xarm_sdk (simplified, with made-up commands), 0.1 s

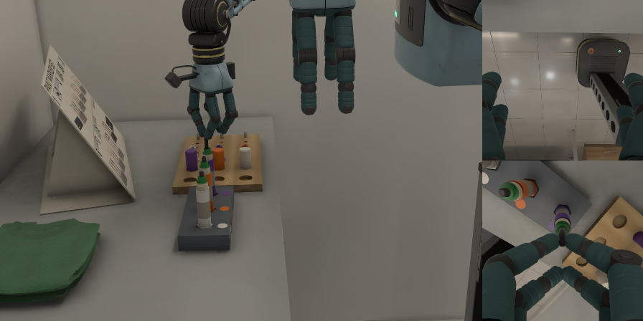R 450 -130 164, 0 0 -100, 59 -80 0, 3, tips 19 -10 130, 19 9 130, -19 6 128, -19 -6 128. L 292 361 377, 0 0 -100, 0 -100 0, 112, tips 19 66 131, 19 -66 131, -19 -66 131, -19 66 131. Base. Camera 362 1048 560, 3 -93 -37, -100 -2 -4
right.set_servo_cartesian([449.6, -130.3, 163.8, -179.9, 0.2, 36.4])
right.set_gripper_position(22)
right.move_thumb(18.7, -9.7, 130.0)
right.move_index(18.6, 9.3, 129.9)
right.move_middle(-18.6, 5.8, 128.5)
right.move_ring(-18.6, -6.2, 128.4)
left.set_servo_cartesian([292.5, 361.2, 376.8, 180.0, 0.1, 0.0])
left.set_gripper_position(850)
left.move_thumb(18.6, 66.1, 131.0)
left.move_index(18.6, -66.1, 131.0)
left.move_middle(-18.6, -66.1, 131.0)
left.move_ring(-18.6, 66.1, 131.0)
base.move(0.0, 0.0, 0.0)

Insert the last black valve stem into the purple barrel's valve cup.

right.set_servo_cartesian([448.6, -130.4, 148.4, -179.9, 0.1, 36.4])
right.set_gripper_position(0)
right.move_thumb(18.7, -3.6, 127.5)
right.move_index(18.6, -0.9, 125.5)
right.move_middle(-18.6, -0.7, 125.1)
right.move_ring(-18.6, 0.3, 125.2)
left.set_servo_cartesian([292.5, 361.4, 376.8, 180.0, 0.1, 0.0])
